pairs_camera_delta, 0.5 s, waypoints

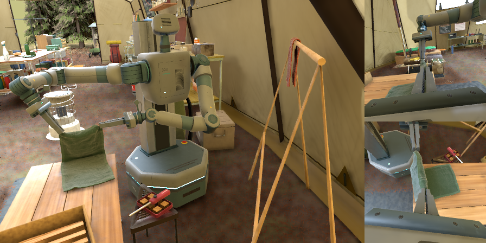R -587 45 1223, 52 78 34, 9 35 -93, 4. L -411 18 1296, -94 20 -27, -33 -33 89, 6. Camera 1084, -4 -94 -34

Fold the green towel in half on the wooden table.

R: position x=+41 y=+112 z=-66 rotation rx=-0.2 ry=-5.4 rz=-3.8 grip=-2 | L: position x=+38 y=+106 z=-59 rotation rx=+3.7 ry=-4.8 rz=-12.1 grip=+1
